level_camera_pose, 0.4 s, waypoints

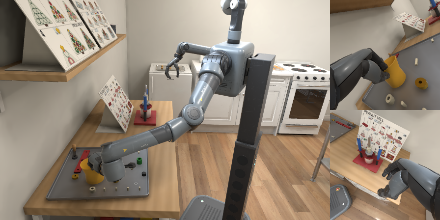R 78 467 1708, 21 94 -27, -98 21 -4, 40, tips 17 18 124, 26 75 125, 6 75 124, -15 75 121. L -267 650 840, -31 87 38, 55 49 -68, 0, tips 17 -39 123, 24 -53 125, 6 -54 124, -13 -40 65. Base. Camera 739, 1 40 92, 100 -3 0
R519617677521594473402521496040t500500500i500500500m500500500r500500500 L433663460469587538555549432000t500500500i500500500m500500500r500500500 B500500500

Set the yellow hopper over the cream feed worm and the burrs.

L433655460469587538555549432000t504469485i499517492m500514493r500500496
